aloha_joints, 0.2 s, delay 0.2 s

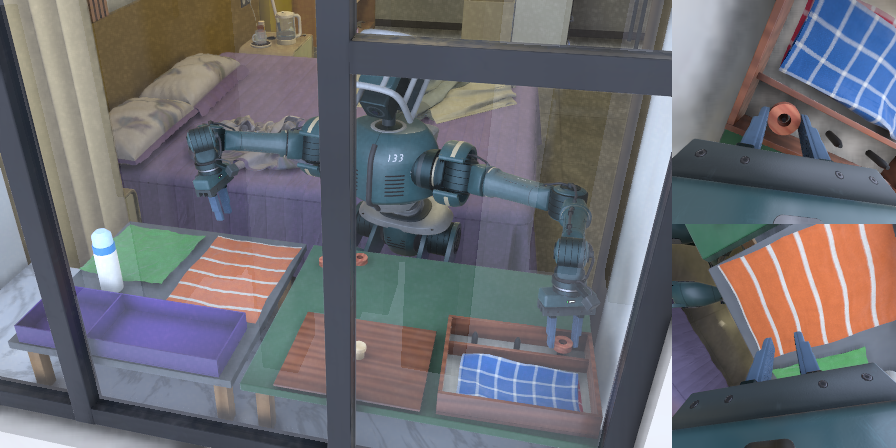R joints 102 59 -77 94 -71 108 -52, 444 -292 149, -4 18 -98, 100 7 -3, 29. L joints 108 77 -100 70 87 -88 -159, 461 604 56, 17 9 -98, 47 -88 0, 41. Torso joints 198. Base. Camera 1729 712 1053, -76 -40 -51, -45 89 -1
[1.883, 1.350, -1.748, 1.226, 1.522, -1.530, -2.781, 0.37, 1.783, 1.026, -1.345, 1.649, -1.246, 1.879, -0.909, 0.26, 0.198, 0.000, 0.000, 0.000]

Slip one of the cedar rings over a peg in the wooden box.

[1.851, 1.358, -1.754, 1.236, 1.526, -1.492, -2.775, 0.28, 1.783, 1.026, -1.345, 1.649, -1.246, 1.880, -0.909, 0.26, 0.198, 0.000, 0.000, 0.000]
